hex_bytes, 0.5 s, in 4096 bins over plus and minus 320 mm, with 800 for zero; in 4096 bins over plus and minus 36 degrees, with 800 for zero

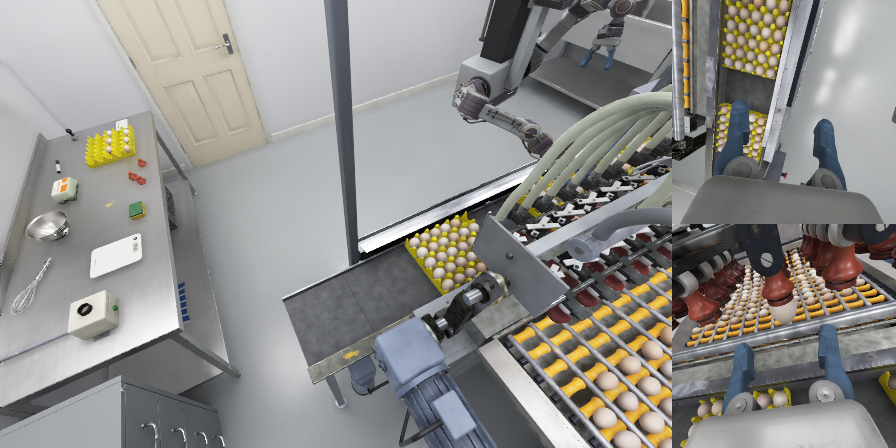R 741 753 728, 42 20 -89, -90 -1 -43, 72. L 936 599 1178, -14 93 -33, -40 25 88, 72. Base. Camera 1937, -6 78 62, 100 8 0

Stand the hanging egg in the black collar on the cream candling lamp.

81180487A800800800000800800800800800800000800800800
